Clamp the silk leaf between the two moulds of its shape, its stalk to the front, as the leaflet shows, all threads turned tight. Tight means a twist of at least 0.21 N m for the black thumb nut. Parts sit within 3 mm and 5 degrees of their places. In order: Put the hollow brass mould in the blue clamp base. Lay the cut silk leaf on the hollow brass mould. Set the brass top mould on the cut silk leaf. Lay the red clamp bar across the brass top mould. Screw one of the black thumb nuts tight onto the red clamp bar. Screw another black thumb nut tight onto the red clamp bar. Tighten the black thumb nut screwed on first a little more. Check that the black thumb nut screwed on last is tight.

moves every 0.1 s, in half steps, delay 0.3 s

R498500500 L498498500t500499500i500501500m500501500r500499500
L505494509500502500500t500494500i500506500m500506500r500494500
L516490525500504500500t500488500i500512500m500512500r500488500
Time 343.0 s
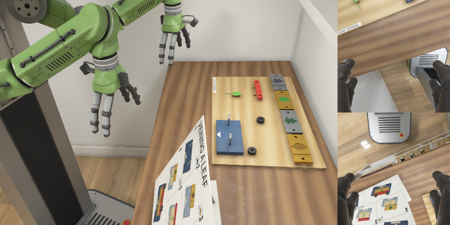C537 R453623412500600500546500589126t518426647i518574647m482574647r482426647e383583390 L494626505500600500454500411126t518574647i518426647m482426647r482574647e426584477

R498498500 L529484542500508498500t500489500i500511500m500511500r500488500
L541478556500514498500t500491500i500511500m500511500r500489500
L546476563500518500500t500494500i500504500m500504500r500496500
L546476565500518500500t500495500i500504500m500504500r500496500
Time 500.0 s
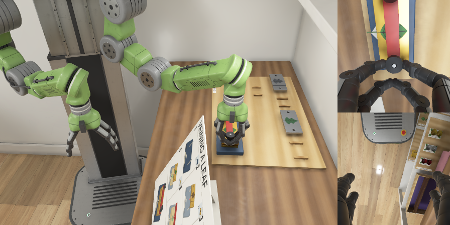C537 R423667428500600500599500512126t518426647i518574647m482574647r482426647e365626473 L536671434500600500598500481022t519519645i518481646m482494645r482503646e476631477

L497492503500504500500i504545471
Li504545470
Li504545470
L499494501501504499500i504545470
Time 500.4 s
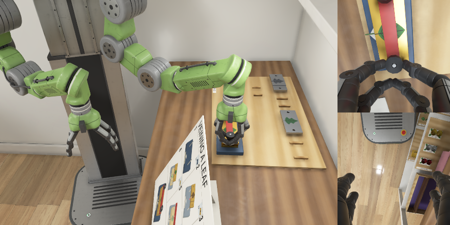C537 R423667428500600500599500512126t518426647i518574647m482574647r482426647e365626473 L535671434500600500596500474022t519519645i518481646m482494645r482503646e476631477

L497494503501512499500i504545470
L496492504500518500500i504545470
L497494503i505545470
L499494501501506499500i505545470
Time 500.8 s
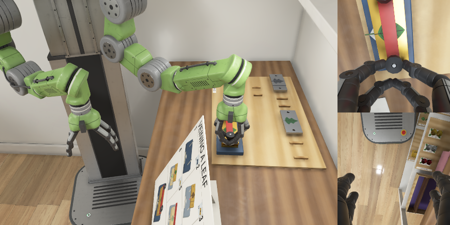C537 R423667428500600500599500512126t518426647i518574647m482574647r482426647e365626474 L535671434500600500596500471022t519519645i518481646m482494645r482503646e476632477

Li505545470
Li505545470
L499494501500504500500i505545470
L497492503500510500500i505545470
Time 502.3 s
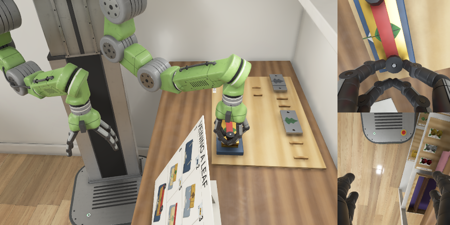C537 R423667428500600500599500512126t518426647i518574647m482574647r482426647e365626473 L535671434500600500592501461024t519520645i518480646m482493646r482504646e475632477

Lt500506500i500496499m500494499r500506499
Lt499509501i500492500m500485500r500514500
Li500494500m500484501r500519500
L497498500t500502501i500498501m500488501
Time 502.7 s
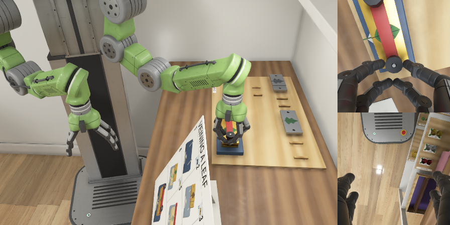C537 R423667428500600500599500512126t518426647i518574647m482574647r482426647e365626473 L535671434500600500592500460029t519523645i518477646m482491646r482506646e476632477

Li500502500
Lt500497500i500502500m500497500
Lt500497500
hold
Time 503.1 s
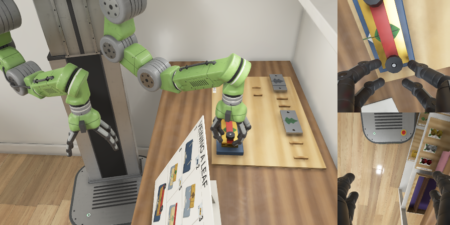C537 R423667428500600500599500512126t518426647i518574647m482574647r482426647e365626473 L535671434500600500591500460042t519530646i518472647m482476646r482524646e476632477

hold
hold
hold
L499500501
L499502501
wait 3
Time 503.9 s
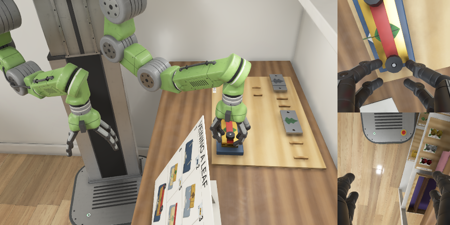C537 R423667428500600500599500512126t518426647i518574647m482574647r482426647e365626473 L535671434500600500591500460037t519527646i518473646m482474646r482526646e476632477

L497482503500490500500
L497466503500474500500
L499462510499448499500
L499468518500422500500
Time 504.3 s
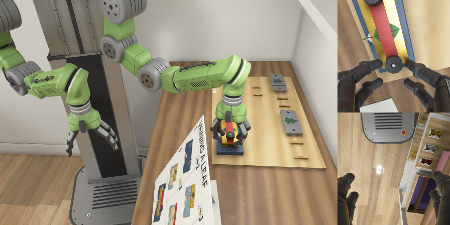C537 R423667428500600500599500512126t518426647i518574647m482574647r482426647e365626473 L535671434500600500592501460037t519527646i518473646m482474646r482526646e476632477

L497480525500410500500
L499492530500408500500
L500498531500406500500e490492513
L499498530500406500500e492500511
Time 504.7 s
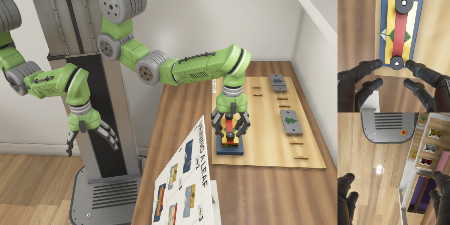C537 R423667428500600500599500512126t518426647i518574647m482574647r482426647e365626473 L535664437500600500600500504037t519527646i518473646m482474646r482526646e475626478

L497498528500406500500e493502510
L500498528500404500500e493502510
L500498528500404500500e494502509
L499498527500404500500e494502509
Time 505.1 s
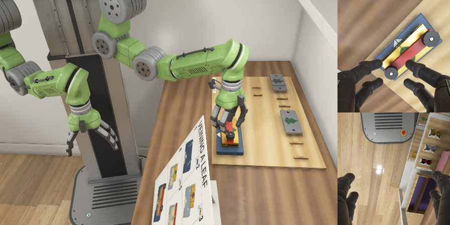C537 R423667428500600500599500512126t518426647i518574647m482574647r482426647e365626473 L535664443500600500573500568037t519527646i518473646m482474646r482526646e472623481

L499498527500404500500e494504509
L497500525500404500500e496502507
L499498527500404500500e496500507
L499498527500406500500e496500507
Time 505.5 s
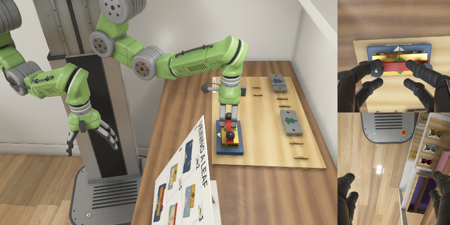C537 R423667428500600500599500512126t518426647i518574647m482574647r482426647e365626473 L536664449500600500501500600037t519527646i518473646m482474646r482526646e470624483

L499498527500404500500e496502507
L499498527500404500500e494500506
L499498527500404500500e494500506
L499498527500406500500e494502506
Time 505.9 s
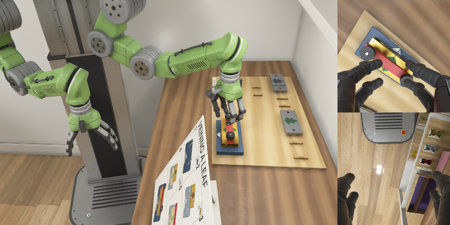C537 R423667428500600500599500512126t518426647i518574647m482574647r482426647e365626473 L536664454500600500442500581037t519527646i518473646m482474646r482526646e469624485

L499500530500406500500e494502506
L499500530500406500500e493500507
L499500530500406500500e493502507
Re500498500 L500504531500408500500e494508506
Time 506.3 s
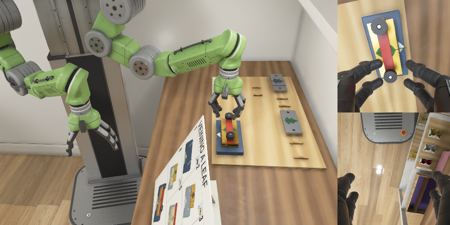C537 R423667428500600500599500512126t518426647i518574647m482574647r482426647e365626473 L536664461500600500401500514037t519527646i518473646m482474646r482526646e468625487

Re500496500 L499516524500414500500e493512504
Re500496500 L499526516500426500500e492512503
L497530509501456499500
L497528503
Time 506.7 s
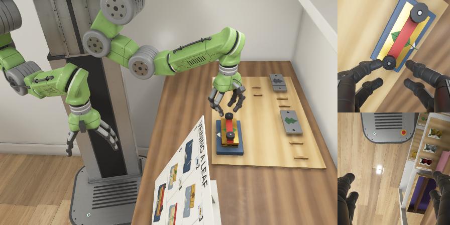C537 R423667428500600500599500512126t518426647i518574647m482574647r482426647e365626473 L537665466500600500411500455037t519527646i518473646m482474646r482526646e467625488

L499516501
hold
L499498501500500500500
hold
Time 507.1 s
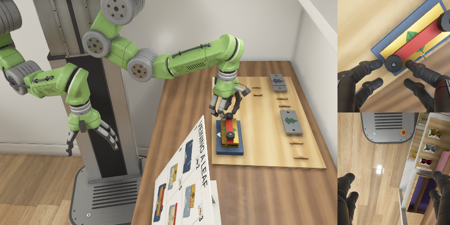C537 R423667428500600500599500512126t518426647i518574647m482574647r482426647e365626473 L537671467500600500426500433037t519527646i518473646m482474646r482526646e465628488

hold
L497500500500494500500t500498500i500502500m500503500r500498500
L494500500500486500500t500496500i500504500m500505500r500496500
Lt500496500i500504500r500496500
Lt500496500i500504500m500505500r500496500
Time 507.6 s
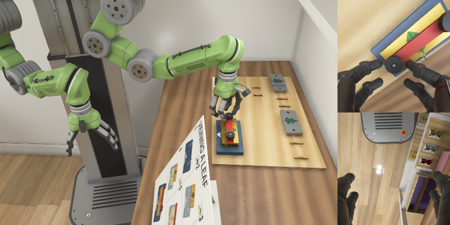C537 R423667428500600500599500512126t518426647i518574647m482574647r482426647e365626473 L537671467500600500427500432037t519527646i518473646m482474646r482526646e465629488

Lt500496500i500504500m500505500r500496500
Lt500496500i500504500m500505500r500496500
Lt500501500i500499500m500505500r500496500
Lt500501500i500499500m500505500r500496500
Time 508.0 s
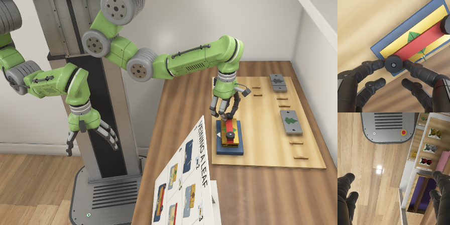C537 R423667428500600500599500512126t518426647i518574647m482574647r482426647e365626473 L536671467500600500431500428028t519522646i518477646m482479646r482522646e465628489

Lm500505500r500496500
Lm500505500r500496500
Lm500505500r500496500
Lm500505500r500496500
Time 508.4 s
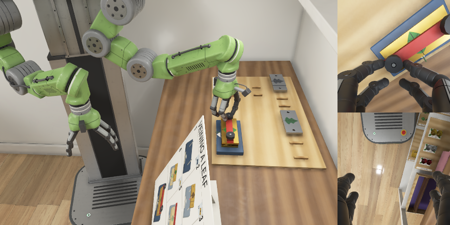C537 R423667428500600500599500512126t518426647i518574647m482574647r482426647e365626473 L536671467500600500430500428028t519522647i518477647m482486647r482516646e465628489

Lm500505500r500496500
Lm500505500r500496500
Lm500504500r500496500
Lm500503500r500496500
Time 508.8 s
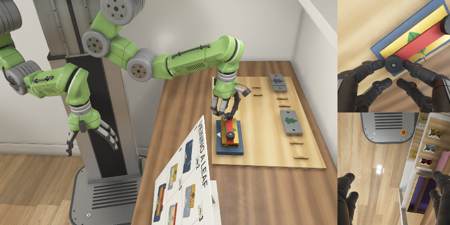C537 R423667428500600500599500512126t518426647i518574647m482574647r482426647e365626473 L536671467500600500430500428028t519522647i518477647m482491647r482512646e465628489

Lr500495500
Li500501500r500497500
Lt500487495i500519493m500519490r500482491
Lt500498500i500502500m500502499r500497499
Lt500494498i500509497m500510495r500490495
Lt500482493i500527489m500527483r500473484
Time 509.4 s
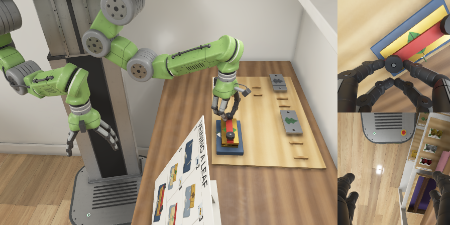C537 R423667428500600500599500512126t518426647i518574647m482574647r482426647e365626473 L536671467500600500430500428025t519520646i518479646m482495647r482507647e465628489

Lt500470484i500542475m500541467r500459468
Lt500468482i500545472m500543464r500457465
Lt500468482m500543464r500457465
hold
Lt500469483
L499496501500504500500
L501496504500524500500
L506498506499546499500
L507498507499562499500
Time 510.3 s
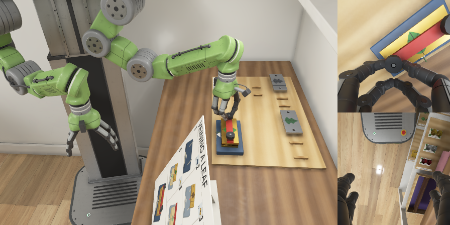C537 R423667428500600500599500512126t518426647i518574647m482574647r482426647e365626473 L536671467500600500430500428022t519518645i518480646m482496646r482505646e465628488

L509496506500570500500e510500498
L510496504500574500500e510496498
L510498501500574500500e510496498
L508496500500574500500
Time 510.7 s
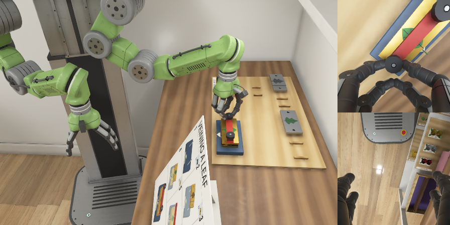C537 R423667428500600500599500512126t518426647i518574647m482574647r482426647e365626473 L537671468500600500412500452022t519518645i518480646m482496646r482505646e466630488

L510496498499574499500
L508498497499576499500e510500498
L508496497500574500500e510494498
L507496496500568500500e511496497
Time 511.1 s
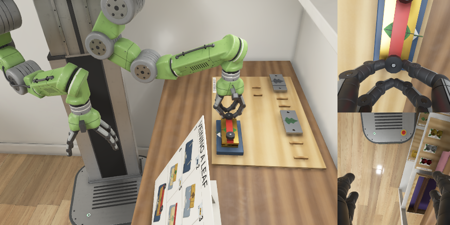C537 R423667428500600500599500512126t518426647i518574647m482574647r482426647e365625474 L540671469500600501400500505022t519518645i518480646m482496646r482505646e468629488

L506496494500558500500e508498497
L501496496500536500500e504496499
hold
hold
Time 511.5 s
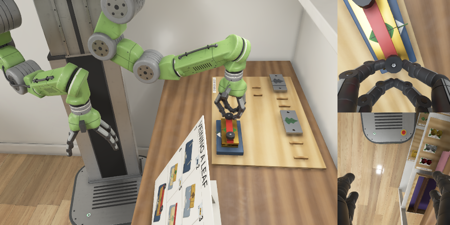C537 R423667428500600500599500512126t518426647i518574647m482574647r482426647e365625474 L542671468500600500417500555022t519518645i518480646m482496646r482505646e470629487

hold
L499498499500518500500
L501498496499532501500
L499498496499524501500
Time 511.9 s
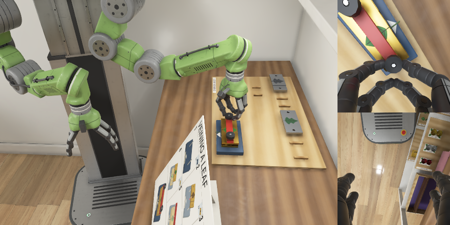C537 R423667428500600500599500512126t518426647i518574647m482574647r482426647e365625474 L543671468500600500427500568022t519518645i518480646m482496646r482505646e471629487

L497498497500510500500
hold
hold
L497496497500516500500
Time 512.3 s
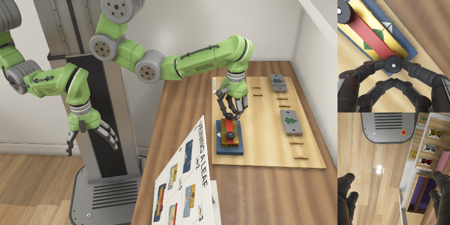C537 R423667428500600500599500512126t518426647i518574647m482574647r482426647e365625474 L543671467500600500438500578022t519518645i518480646m482496646r482505646e472630487

Re500502500 L499496496500532500500e501494499
L499498496500524500500
hold
hold
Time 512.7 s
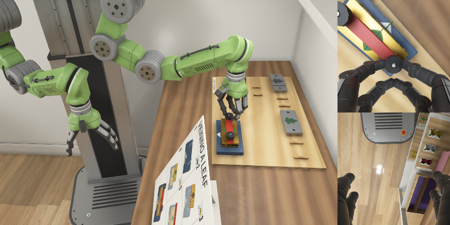C537 R423667428500600500599500512126t518426647i518574647m482574647r482426647e365625474 L543671467500600500442500582022t519518645i518480646m482496646r482505646e472630487

hold
L497498497499518501500
L499496496499532501500
L499496496500524500500
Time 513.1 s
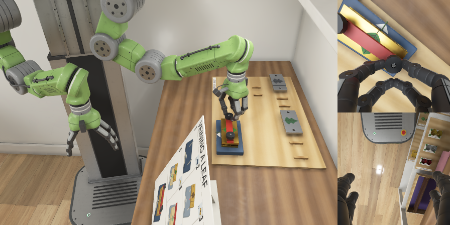C537 R423667428500600500599500512126t518426647i518574647m482574647r482426647e365625474 L544671467500600500451500587022t519518645i518480646m482496646r482505646e472629487

Lt499469483i501544472
hold
hold
L497498497500518500500
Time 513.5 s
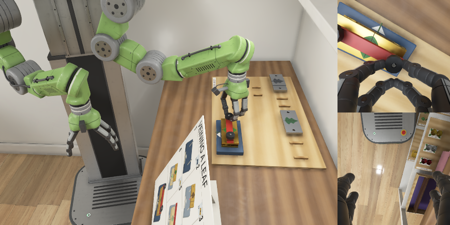C537 R423667428500600500599500512126t518426647i518574647m482574647r482426647e365625474 L544671466500600500465500594022t519519645i518481646m482496646r482505646e473630486

L497498494500532500500
L497496497500524500500
hold
hold
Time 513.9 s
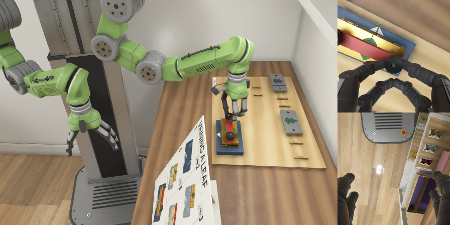C537 R423667428500600500599500512126t518426647i518574647m482574647r482426647e365625474 L544671465500600500474500597022t518518645i518481646m482496646r482505646e473630486

L497498497499520501500
L497498494499536501500
L496496496500526500500
L496496499500510500500
